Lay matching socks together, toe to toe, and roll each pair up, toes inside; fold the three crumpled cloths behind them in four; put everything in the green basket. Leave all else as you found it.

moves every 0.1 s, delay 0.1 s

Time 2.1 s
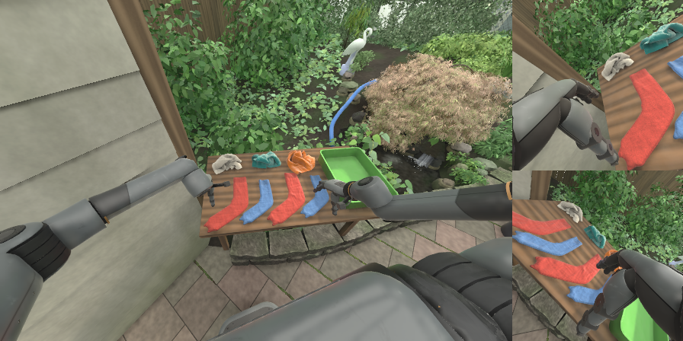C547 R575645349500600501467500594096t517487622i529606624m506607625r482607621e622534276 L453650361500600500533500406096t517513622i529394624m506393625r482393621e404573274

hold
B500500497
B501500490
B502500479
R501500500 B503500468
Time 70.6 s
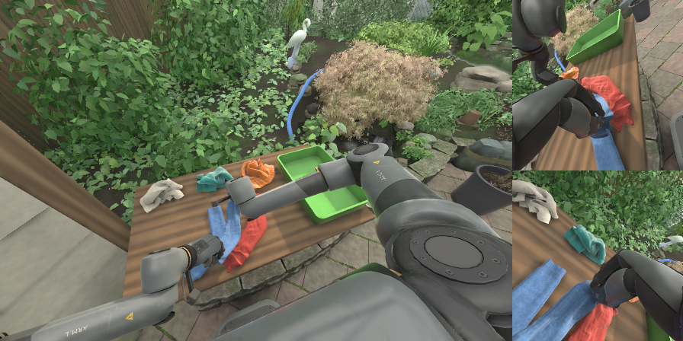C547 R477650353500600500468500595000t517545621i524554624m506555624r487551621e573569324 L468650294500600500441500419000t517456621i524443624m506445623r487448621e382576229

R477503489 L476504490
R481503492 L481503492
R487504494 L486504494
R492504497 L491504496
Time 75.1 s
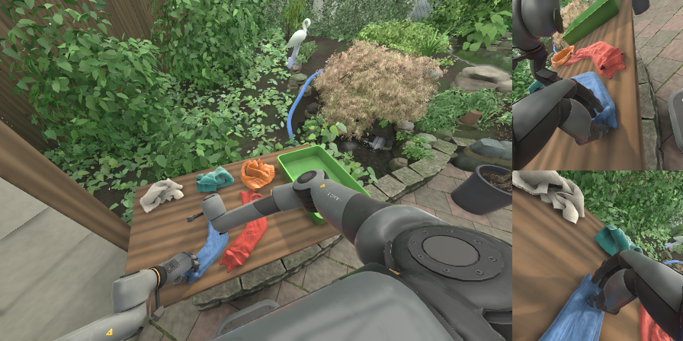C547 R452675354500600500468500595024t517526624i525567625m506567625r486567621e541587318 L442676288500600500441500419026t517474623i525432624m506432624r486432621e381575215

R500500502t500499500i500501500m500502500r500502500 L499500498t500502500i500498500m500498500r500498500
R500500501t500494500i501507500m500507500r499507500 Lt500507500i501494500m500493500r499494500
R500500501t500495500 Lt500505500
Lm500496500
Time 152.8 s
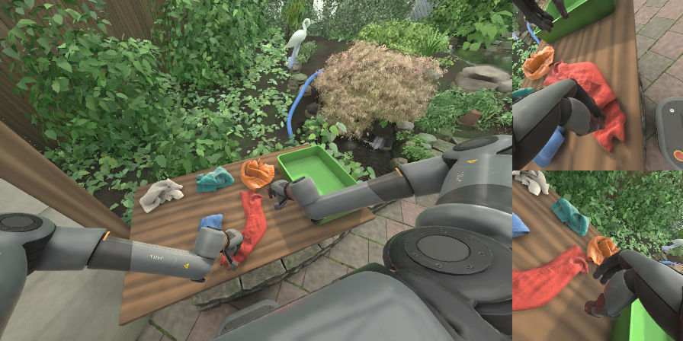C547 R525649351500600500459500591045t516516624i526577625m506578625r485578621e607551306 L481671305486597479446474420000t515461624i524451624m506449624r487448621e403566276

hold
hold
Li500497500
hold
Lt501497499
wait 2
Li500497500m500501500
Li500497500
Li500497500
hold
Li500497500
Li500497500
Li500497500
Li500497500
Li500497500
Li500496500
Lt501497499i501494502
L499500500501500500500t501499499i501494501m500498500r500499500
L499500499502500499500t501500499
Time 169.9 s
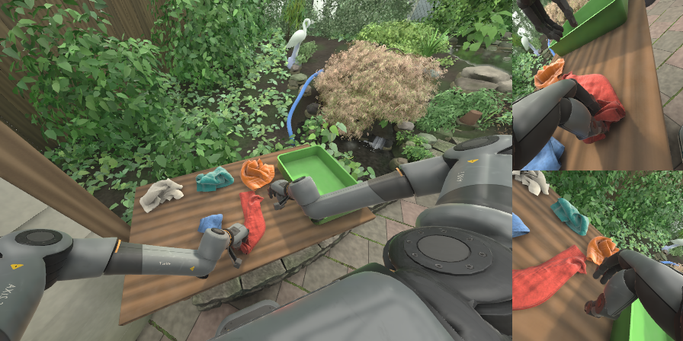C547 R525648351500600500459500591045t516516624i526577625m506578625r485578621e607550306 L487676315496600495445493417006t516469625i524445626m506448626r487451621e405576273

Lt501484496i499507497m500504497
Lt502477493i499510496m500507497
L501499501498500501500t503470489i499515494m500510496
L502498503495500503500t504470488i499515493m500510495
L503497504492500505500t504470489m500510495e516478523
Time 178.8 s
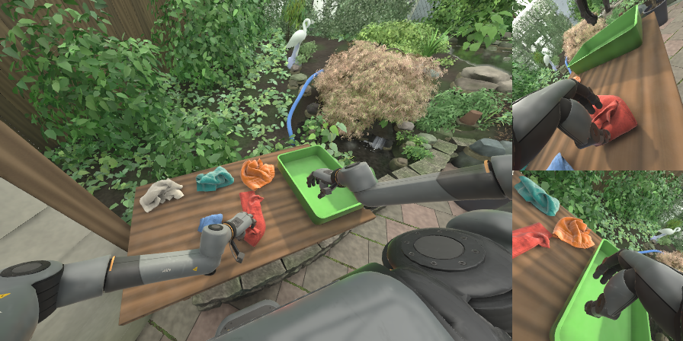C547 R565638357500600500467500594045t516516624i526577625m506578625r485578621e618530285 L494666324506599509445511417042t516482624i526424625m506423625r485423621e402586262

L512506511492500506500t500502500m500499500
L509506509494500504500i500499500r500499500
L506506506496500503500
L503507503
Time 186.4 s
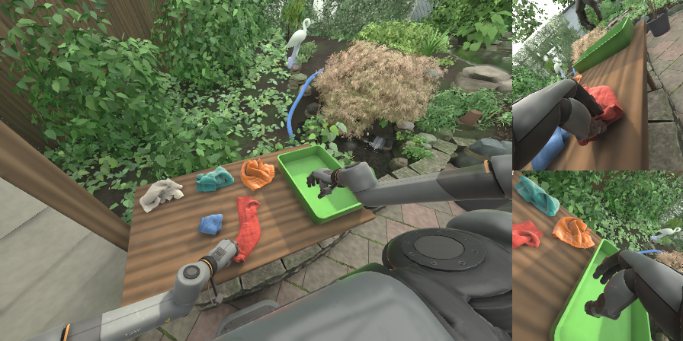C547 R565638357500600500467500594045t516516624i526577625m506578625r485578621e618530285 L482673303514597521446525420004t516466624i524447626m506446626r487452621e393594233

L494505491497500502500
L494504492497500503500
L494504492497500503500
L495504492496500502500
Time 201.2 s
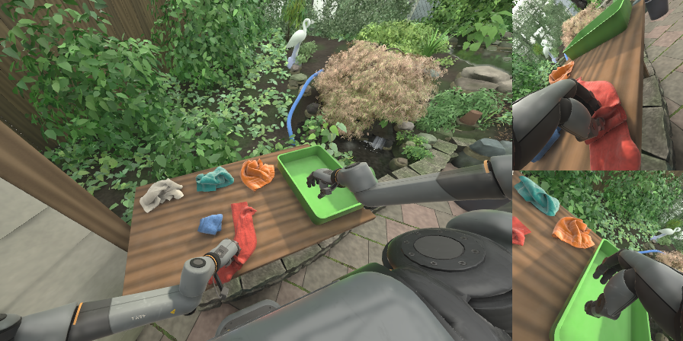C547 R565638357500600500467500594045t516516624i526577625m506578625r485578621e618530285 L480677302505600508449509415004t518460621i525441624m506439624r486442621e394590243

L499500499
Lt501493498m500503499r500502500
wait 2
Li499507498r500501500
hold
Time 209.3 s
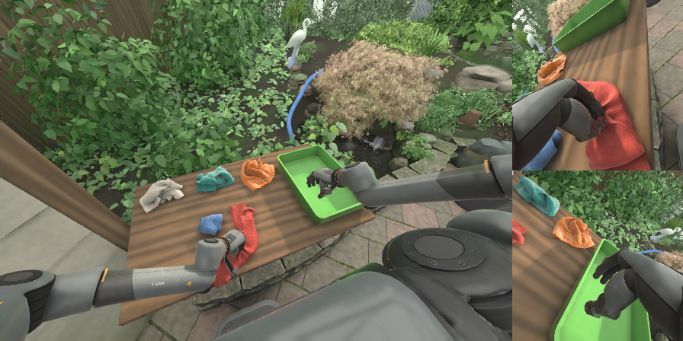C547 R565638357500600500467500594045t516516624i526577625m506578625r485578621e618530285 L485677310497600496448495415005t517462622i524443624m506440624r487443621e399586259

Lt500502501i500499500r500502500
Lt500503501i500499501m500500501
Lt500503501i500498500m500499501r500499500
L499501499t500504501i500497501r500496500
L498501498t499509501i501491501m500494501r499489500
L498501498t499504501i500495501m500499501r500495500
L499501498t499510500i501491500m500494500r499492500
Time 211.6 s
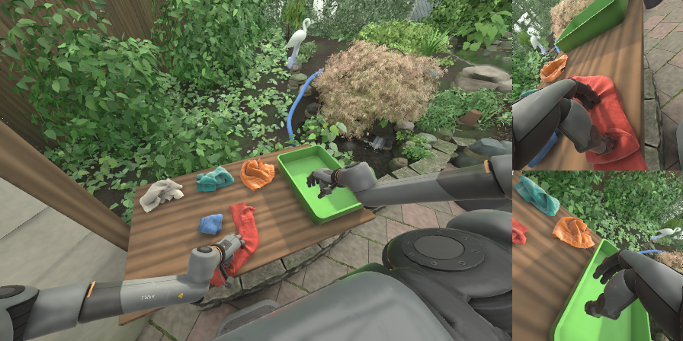C547 R565638357500600500467500594045t516516624i526577625m506578625r485578621e618530285 L482677305498600498449497414066t517493623i527411624m506410624r484418621e396587253

L498502497t500498500i500502500m500502500r500497500
L499501497500500500500t500513501i501492501m500494501r499491500
L499501497t500508501i500499501m500502501r500500499
Lt500511500i500495500m500498501r500497500
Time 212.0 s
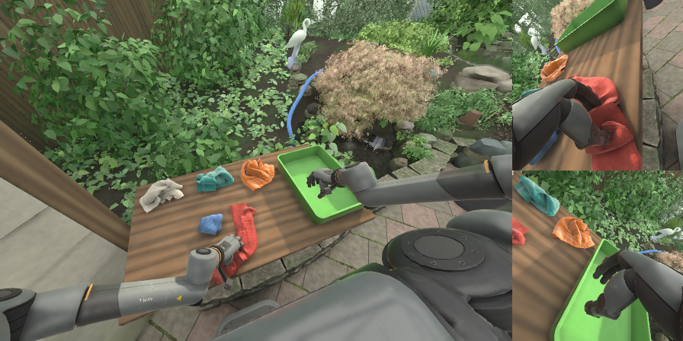C547 R565638357500600500467500594045t516516624i526577625m506578625r485578621e618530285 L481677304499600498449498414053t517485624i527417625m506414624r484416621e395587252

L499502498500500500500t500513499i501491499m500493500r499493500
Lt500515499i501488499m500490500
Lt500512499i501489499m500490500
Lt500508499i501493499m500493500
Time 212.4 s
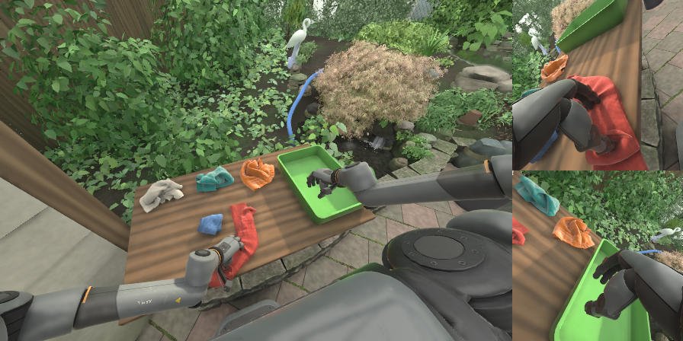C547 R565638357500600500467500594045t516516624i526577625m506578625r485578621e618530285 L481677303499600499449498414075t517500624i528408625m506409625r483408621e395587251

Li500497500
Lt500493501i500504501m500502500r500505500
L499500500t500484502i499510501m500505500
L499496500500500500500t501479502i499513501m500507500e498495503
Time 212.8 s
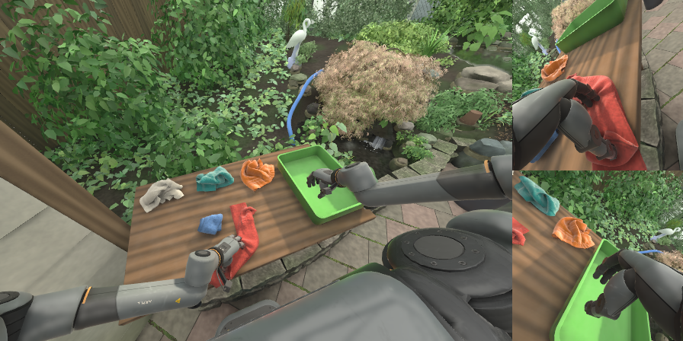C547 R565638357500600500467500594045t516516624i526577625m506578625r485578621e618530285 L481677303499600499449498414086t517506623i528403624m506405624r483407621e395587251

L500492500r500502500
L501489500t500492500m500505500r500504500
L500488500501500499500t500499499m500504500r501506500
L500489500t499510498i501495499m500498500r500498500
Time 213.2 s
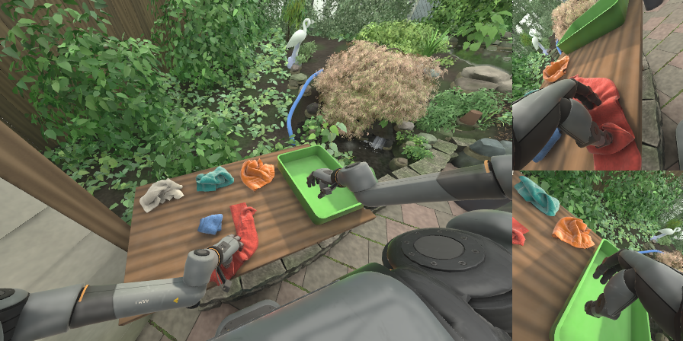C547 R565638357500600500467500594045t516516624i526577625m506578625r485578621e618530285 L481674303499600499449498414057t518486625i527415625m506411624r484412621e394585251

L499492498501500499500t500513499i501492499m500495500r499493500
L498495496502500499500m500494500r499492500
L496498493503500499500t500504500i500498500m500499500r500498500
L493500488504500498500t500502500i500499500m500499500r500499500
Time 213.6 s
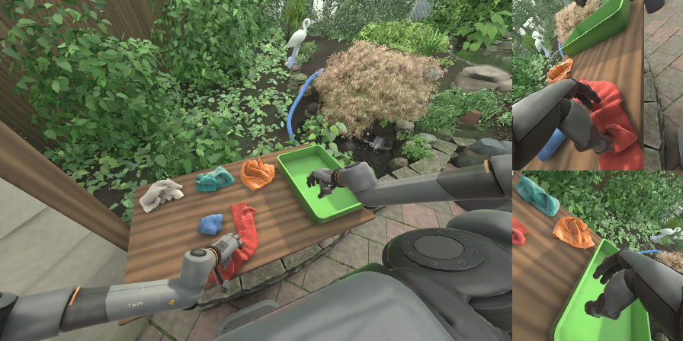C547 R565638357500600500467500594045t516516624i526577625m506578625r485578621e618530285 L480670302500600501449501414072t517497624i528409625m506409624r483409621e392584249

L490500484504500497500
L488499481505500497500
L487500479506500497500t500499500
L487500477506500496500t500499500e491497465
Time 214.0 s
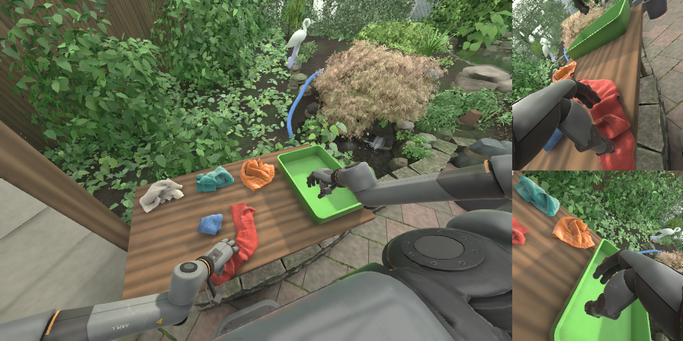C547 R565638357500600500467500594045t516516624i526577625m506578625r485578621e618530285 L476670296504600508449509414075t517499624i528408625m506408624r483408621e388585239

L487500477505500496500i500501500m500501500r500501500e492495466
L487500479505500497500
L489501482505500497500t500498500i500502500
L491501485504500498500t500499500i500501500m500501500
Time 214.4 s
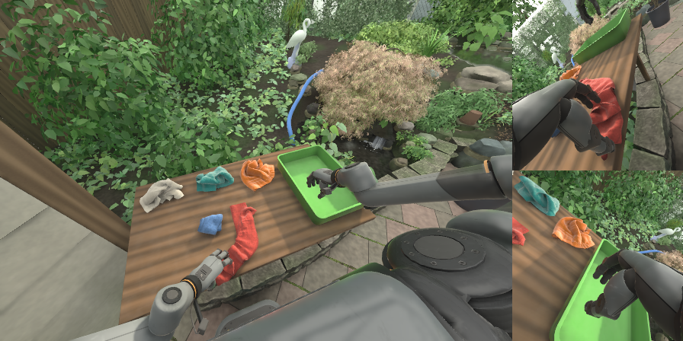C547 R565638357500600500466500594045t516516624i526577625m506578625r485578621e618530285 L471670287509598516450518416073t517498624i528409625m506408624r483408621e385583223

L493501489502501499500
L497500495
L499500499
hold
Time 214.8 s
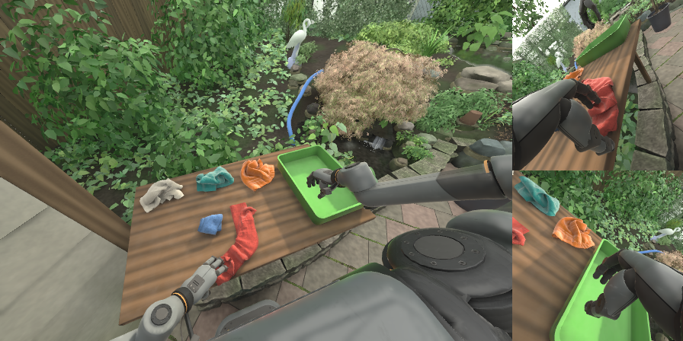C547 R565638357500600500467500594045t516516624i526577625m506578625r485578621e618530285 L468670282511597520449523417072t517497624i528410625m506409624r483409621e384582216

hold
L499502499t500499500i500501500r500503500
L498503499t500495500i500503500m500502500r500506500
L497505499499500500500t500498500r500502500
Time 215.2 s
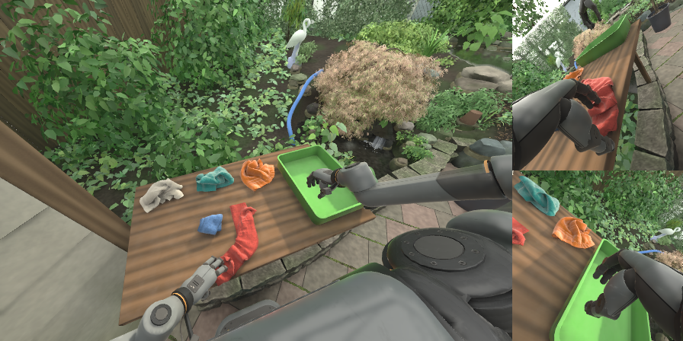C547 R565638357500600500467500594045t516516624i526577625m506578625r485578621e618530285 L468670282511597519449522417071t517497624i528410625m506409624r483409621e384582215

L497506499499500501500t500495500i499506500m500505500r500505500
L497506499499500501500t500495500m500505500
L497506498498500501500i499505500m500505500r500505500
L497507499t500496500i500504500m500505500r500504500
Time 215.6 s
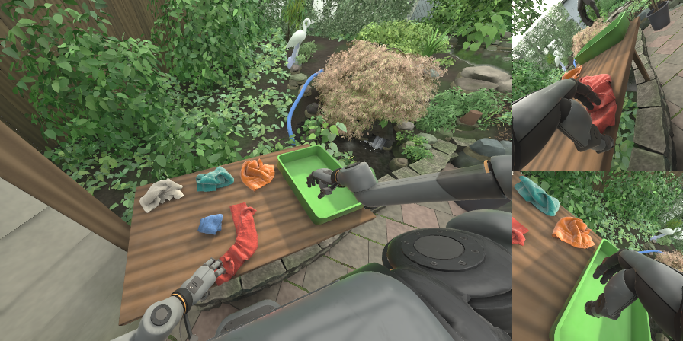C547 R565638357500600500467500594045t516516624i526577625m506578625r485578621e618530285 L467672281510598518449521416062t517492624i527415625m506413624r484415621e384583215

L498507500t500499500i500501500m500501500r500503500
L499506500t500494500i500503500m500501500r500502500
L499506500t500499500i500502500m500502500
L500506500t500498500m500501500r500501500
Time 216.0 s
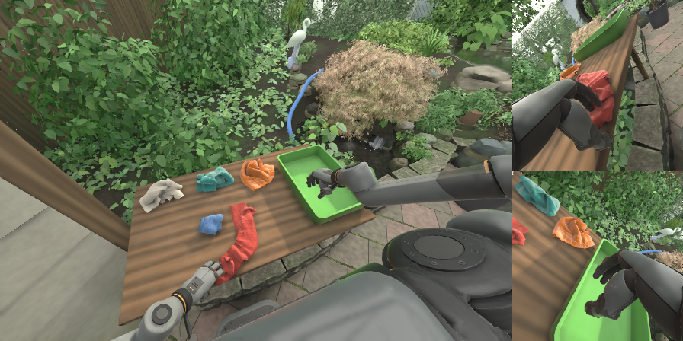C547 R565638357500600500467500594045t516516624i526577625m506578625r485578621e618530285 L466675281510598517449520416055t517489624i527418625m506417624r484419621e385584215

L500506500t500494500i500504500m500503500
L500506500t500499500i500501500m500501500
L500505500t500495500i500503500m500502500r500501500
L500504500t499502500i500499500
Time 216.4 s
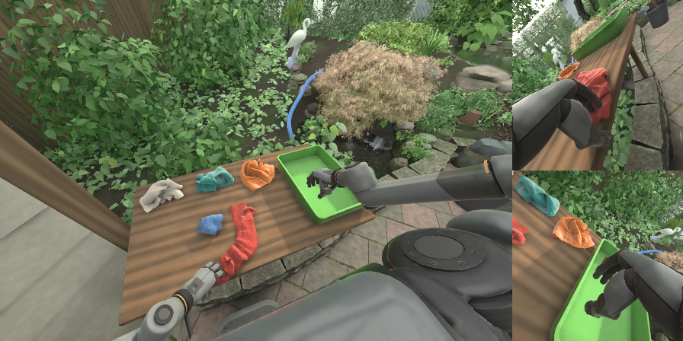C547 R565638357500600500467500594045t516516624i526577625m506578625r485578621e618530285 L466678281510598517449519416047t517484624i526422625m506419625r484419621e386586214

L500503500m500502500r500501500
L500502499
L500503497501500500500t500501500m500502500r500501500
L500503495502500499500
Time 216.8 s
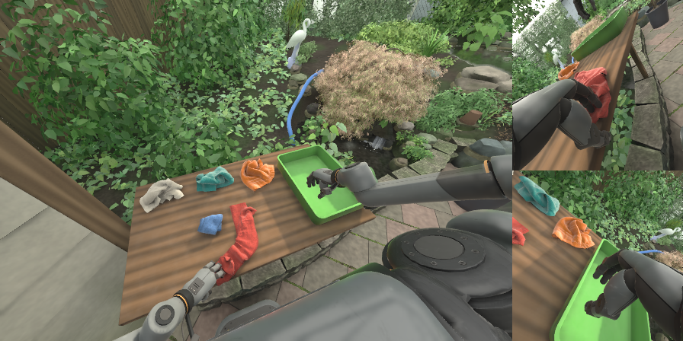C547 R565638357500600500467500594045t516516624i526577625m506578625r485578621e618530285 L466679281510598517449520416048t517485624i526422625m506420625r484420621e387587214

L500503494502500498500t500499500i500501500r500502500
L500503493503500498500t500496500i500503500m500501500r500506500e502501491
L499503493503500498500t500498500i500502500m500502500r500502500e502501492
L499502494502500498500t500497500m500501500r500504500
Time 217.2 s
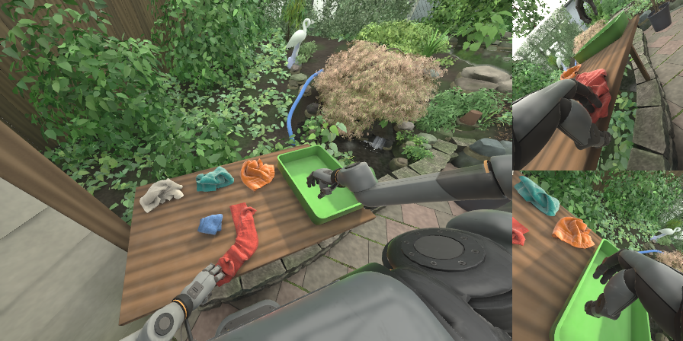C547 R565638357500600500467500594045t516516624i526577625m506578625r485578621e618530285 L466680279512597522450525417047t517484624i526421625m506420624r485423621e388587210

L499502495502500499500t501492499i500505500m500503500r500503500
L499502496t500501500i500501500r500498500
hold
L500502499499500500500m500502500
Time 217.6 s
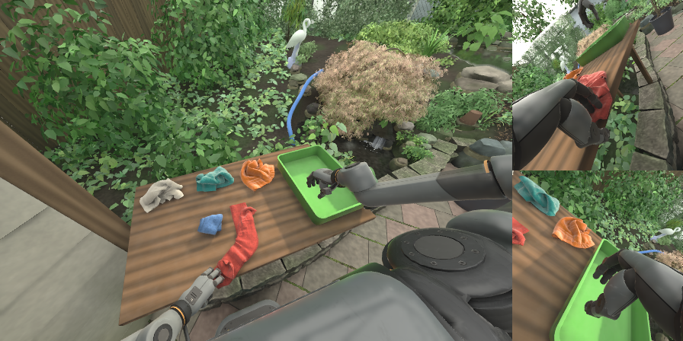C547 R565638357500600500467500594045t516516624i526577625m506578625r485578621e618530285 L466680278514596525451529418040t517479623i526423625m506422625r485426621e388587208

Lm500502500
hold
Lt500498500i500502500m500503500r500502500
L500501500500500500500t500497500m500501500r500505500
L500502500501500499500t501492499i500504500m500502500
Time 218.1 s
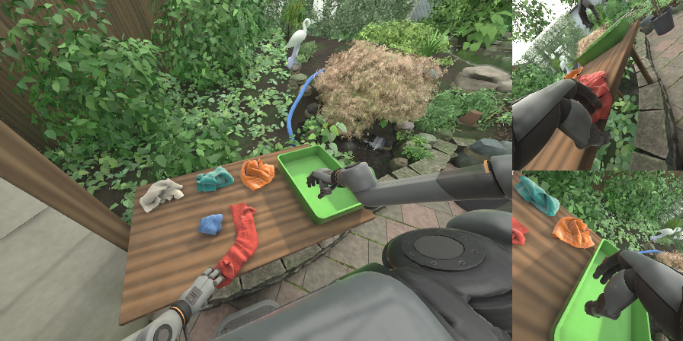C547 R565638357500600500467500594045t516516624i526577625m506578625r485578621e618530285 L466680278514596525451529418045t517483624i526423625m506422624r485423621e388587208

L500502501503500498500t500496500m500504500
L501501502504500498500t500496500i500505500m500505500r500503500
L502501502503501498500t500498500i500505500m500505500r500503500
L501501502503501498500t500497500i500505500m500505500r500505500
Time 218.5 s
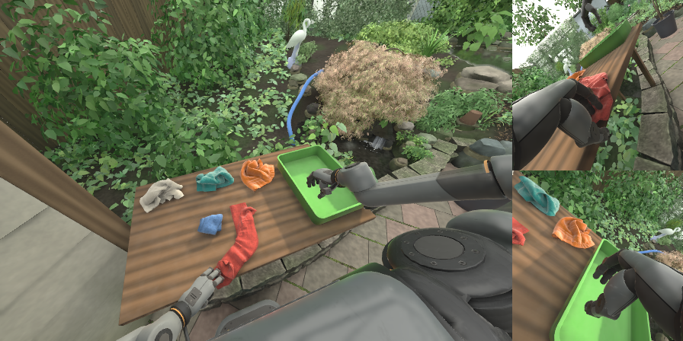C547 R565638357500600500467500594045t516516624i526577625m506578625r485578621e618530285 L467680278517594529452533419036t517478623i526426625m506426624r485428621e388588209

L501501502503500498500t500496500i500505500m500505500
L501500502i500505500m500504500r500503500
L501500502499500500500t500499500i500501500m500500501r500504500
L501500502497500502500t500495499i500503499m500502500r500504500
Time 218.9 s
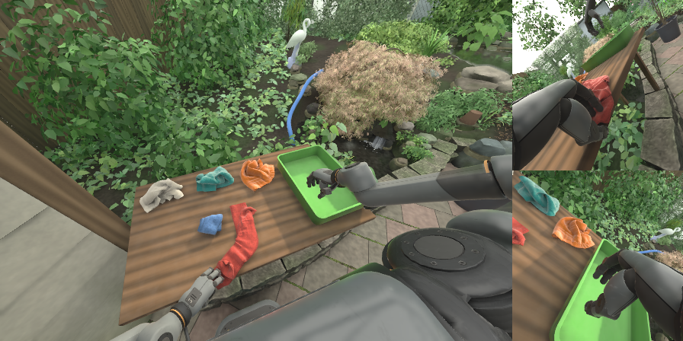C547 R565638357500600500467500594045t516516624i526577625m506578625r485578621e618530285 L467680279519593533452538421027t517474623i525432625m506431624r486432621e388588211

L501499502494500504500t500498500i500502500m500503500r500501500
L501498502491500505500t500497500i500503500m500501500r500503500
L501497503490500506500t500501500i500500501m500501500r500499500
L502498502489500507500t500499500i500501500m500501500r500502500
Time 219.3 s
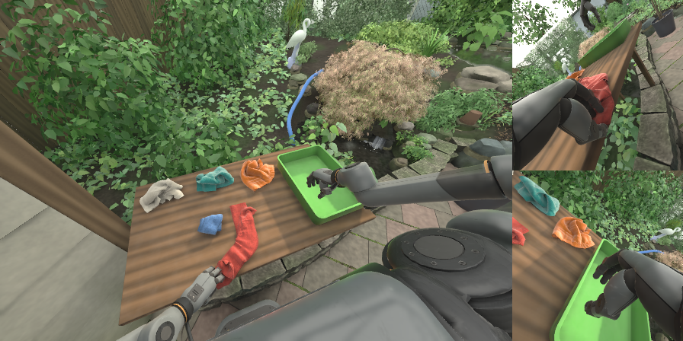C547 R565638357500600500467500594045t516516624i526577625m506578625r485578621e618530285 L467679280515596525451529418022t517471623i525434625m506432625r486435621e389589207

L502499502488500507500t500493498i500504498m500503499r500503500
L500499502488499507500t501487497i499508498m500504499
L501499502488499507500t501486496i499508498m500504499
L502499502488500507500m500503499
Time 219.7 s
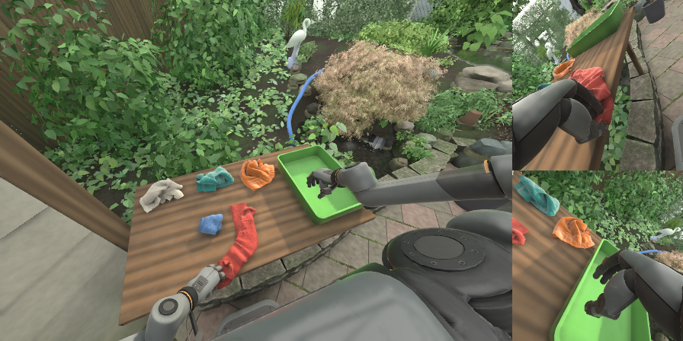C547 R565638357500600500467500594045t516516624i526577625m506578625r485578621e618530285 L468678280505599509449510415013t517466622i525437623m506435624r486438621e386586218

L502499502488500508500t501494498i500504499m500503499r500502500
L502499503488500507500m500503500
L502499504489500506500t500498500i500502500r500502500e503493533
L502499503491500505500i500502500e504494528
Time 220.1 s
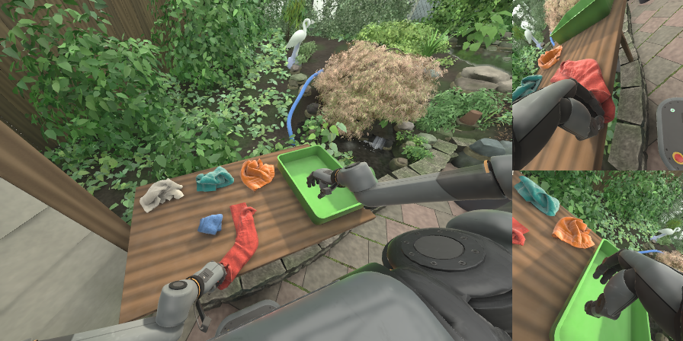C547 R565638357500600500467500594045t516516624i526577625m506578625r485578621e618530285 L468678281495599491449490415000t518456619i524443622m506439623r486440621e386583233

L501499501495500503500t500497500i500503500m500502500r500502500
Li500503499m500502500r500502500
Lt500497499i500503499r500503500
Lt500499500
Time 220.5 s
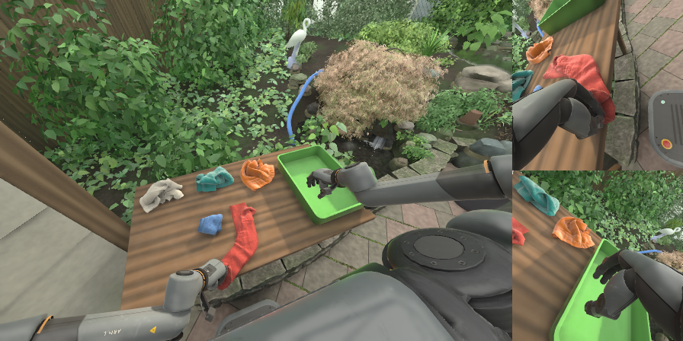C547 R565638357500600500467500594045t516516624i526577625m506578625r485578621e618530285 L468677281490598483449480416000t518455620i524444623m506441623r486442621e387582240

Lt500502501i500500501r500502500
L500500501t500504502i500499501m500499501
Lt500505502i500499501
Lt500505502r500501500
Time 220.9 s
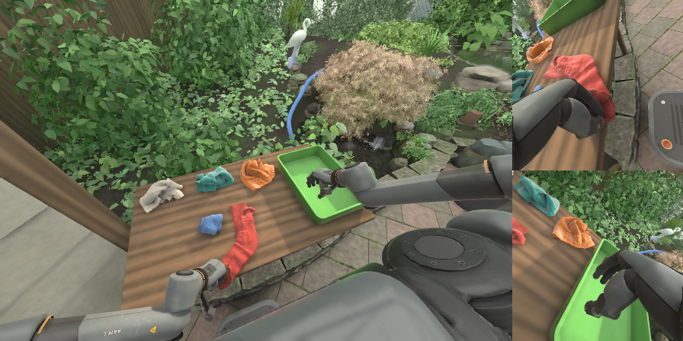C547 R565638357500600500467500594045t516516624i526577625m506578625r485578621e618530285 L468677281490598483449480416000t517457621i524444624m506442623r487445621e387582241

hold
Lt500503501i500499501r500501500
hold
Lr500501500
Li500498500
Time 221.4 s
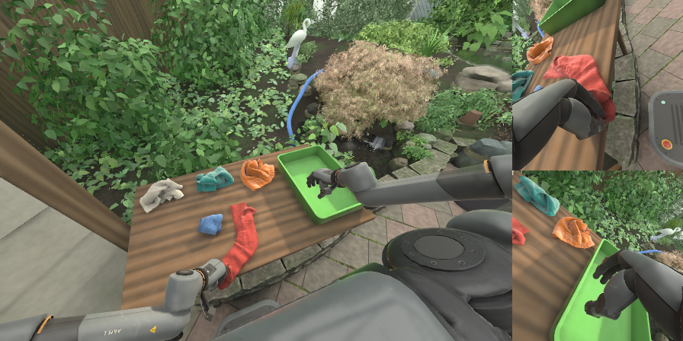C547 R565638357500600500467500594045t516516624i526577625m506578625r485578621e618530285 L468677281490598483449480416004t517463623i524444624m506441624r487446621e387582241

hold
Lt499502501i500499501m500499501r500497500
L500501501t500501500r500499500
L501501501501500500500t500496499i500501500m500501500
L501501501t501490497i500503498m500502499r500502500
Lt501490497i500503498m500502499
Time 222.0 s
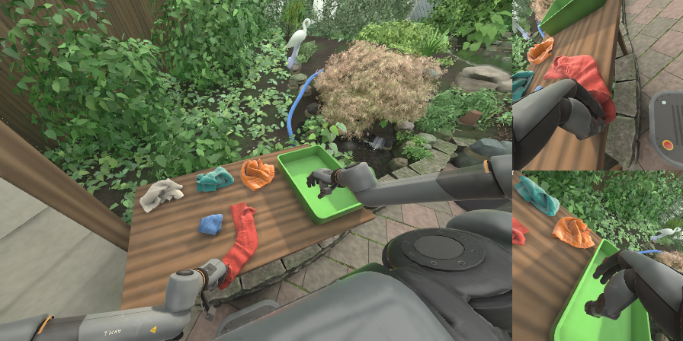C547 R565638357500600500467500594045t516516624i526577625m506578625r485578621e618530285 L469677282490598484449481416002t517462623i524445624m506442624r487445621e387582241

hold
hold
L500500500r500501500
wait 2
L501498502498500501500
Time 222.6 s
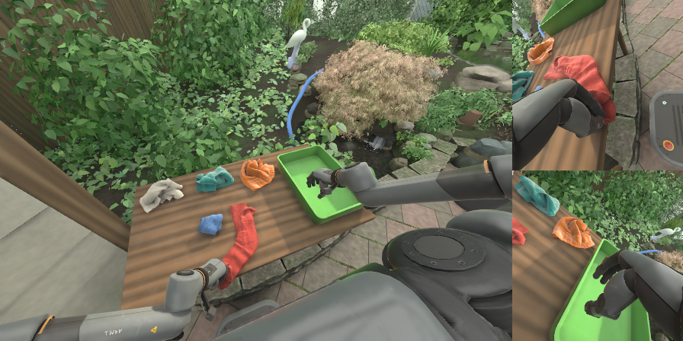C547 R565638357500600500467500594045t516516624i526577625m506578625r485578621e618530285 L469677282490598484449481416000t517456621i524446623m506443623r487447621e387582240

L502495503496500502500
L502492504494500504500
L503491504492500505500
L503491505491500505500
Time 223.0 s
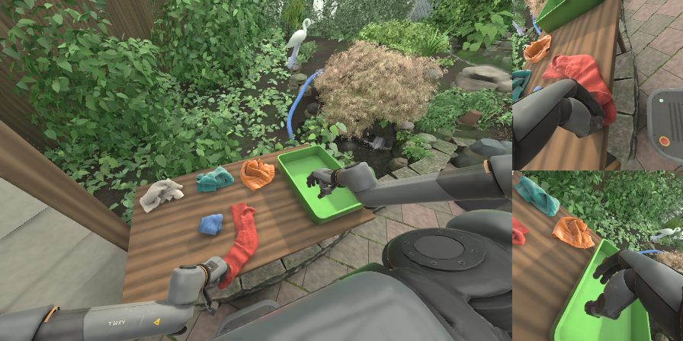C547 R565638357500600500467500594045t516516624i526577625m506578625r485578621e618530285 L469675283487597479450475417000t517456621i524445623m506443623r487448621e388581245

L504492505491500505500
L504494506490500506500
L505496507490500506500t500505502i500498501m500500501r500503500
L506496509490500506500t500503502i500501501m500502501
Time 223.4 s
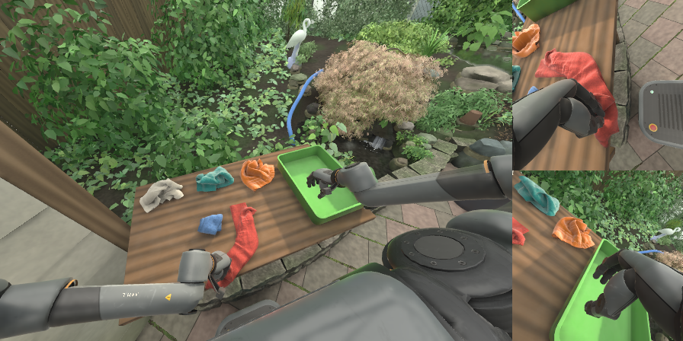C547 R565638357500600500467500594045t516516624i526577625m506578625r485578621e618530285 L470672285479592466453460422000t517456621i524445623m506443623r487448621e391578256

L506497510489500507500t500502502m500503501r500505500
L506498510489500507500t500499501i500503500m500504500e520495528
L506499510490500506500t500497500i500504500m500504500
L506500510490500505500t500496500i500504500m500505500
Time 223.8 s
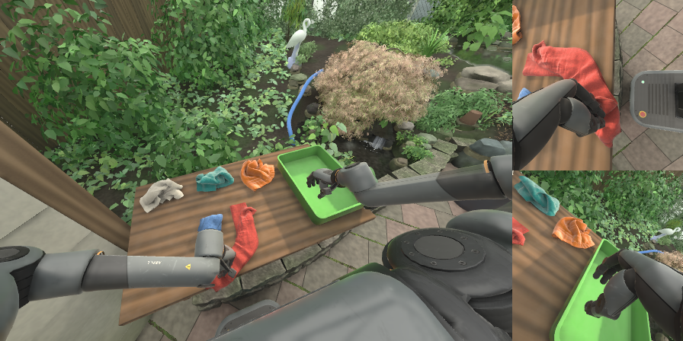C547 R565638357500600500467500594045t516516624i526577625m506578625r485578621e618530285 L472671288470582452458443429000t517459623i524446624m506446624r487452621e399576267

L504501506494500503500t500495500i500505500m500504500
Li499506499m500505500
Lt501494498i500505498m500502499
L500500499500500500500t501489496i499508497m500504498
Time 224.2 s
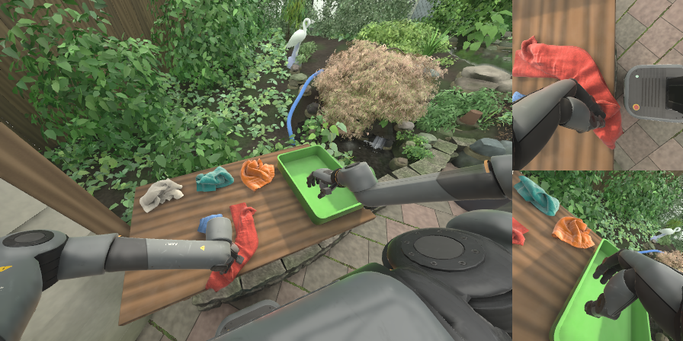C547 R565638357500600500467500594045t516516624i526577625m506578625r485578621e617530284 L474671290466576444461435435000t516459625i524448626m506449625r487453621e404576272

L500500500t502485495i499509497m500504498
hold
hold
hold
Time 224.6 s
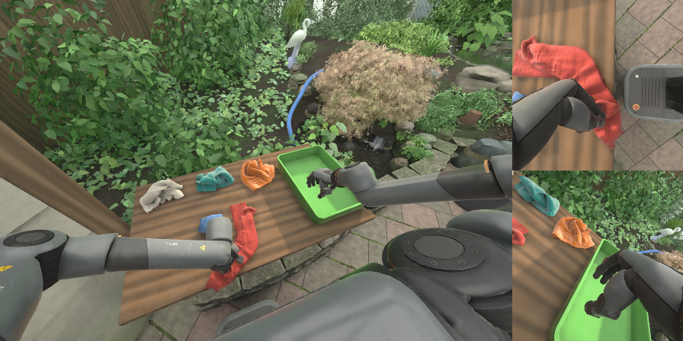C547 R565638357500600500467500594045t516516624i526577625m506578625r485578621e618530285 L474671291466576444461435435000t516457624i524448625m506450625r487453621e405576273

hold
hold
hold
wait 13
L499500499501500499500t502487496i499508497r500499500
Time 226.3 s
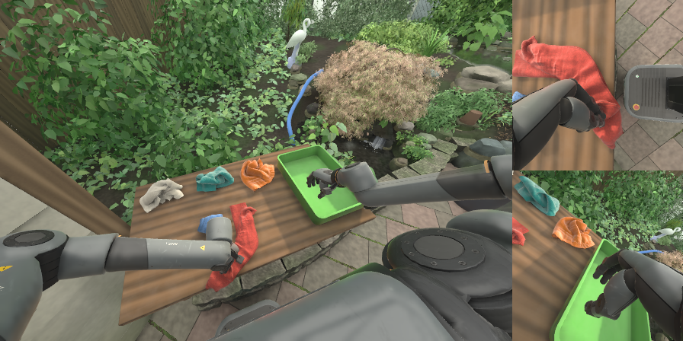C547 R565638357500600500467500594045t516516624i526577625m506578625r485578621e618530285 L474671291466576444461435435000t516458624i524449625m506450625r487453621e405576273

L499500498503500498500t502491497i500506498m500502498r500498500
L499499497504499498500t501501499i500495501m500495500r499492500
L498499497504499498500t501500499i500498500m500499499r500496500
L498500497504499497500t501506499i500496499m500494500r499492500
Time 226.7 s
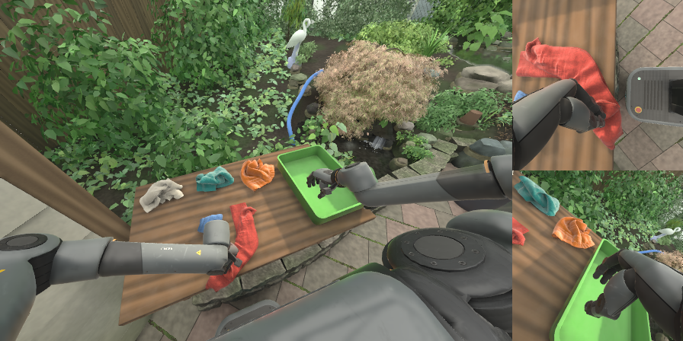C547 R565638357500600500467500594045t516516624i526577625m506578625r485578621e618530285 L474670290469579447460439432000t516459624i524448625m506448625r487449621e403576271

L498500497505499497500t501501500i500499500m500499500r500499500
L498500497505499497500t501505500i501493500m500494500r499494500
L497500497505499497500t500501500i500497500m500498500r500498500
L497500496506499497500t500507500i501492500m500493500r499493500
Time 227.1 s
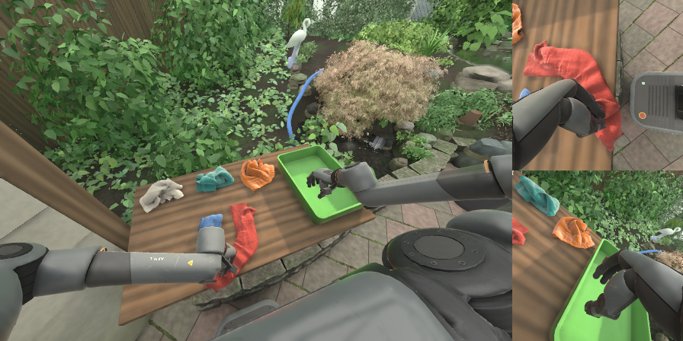C547 R565638357500600500467500594045t516516624i526577625m506578625r485578621e618530285 L473671289473584453458446427002t517463624i524444625m506444625r487444621e399576267

L497500496507499497500t500501500i500498499m500499500r500499500
L498499496507499496500t500506500i501494500m500494500r499494500
L497500495507499496500t500501500i500499500m500499500r500499500
L497500495507499496500t500507500i501493500m500493500r499493500
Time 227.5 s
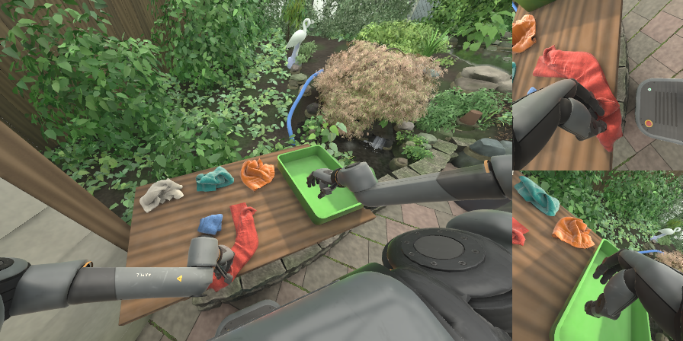C547 R565638357500600500467500594045t516516624i526577625m506578625r485578621e618530285 L472670288478590461457456422011t517467624i525439625m506439625r486439621e394577261

L497500495507499496500t500502500i500499500m500499500r500499500
L497500496507499496500t500507500i501494500m500494500r499494500
L497500495507499496500t500502500i500499500m500499500r500499500
L497500495508498496500t500507500i501493500m500493500r499493500
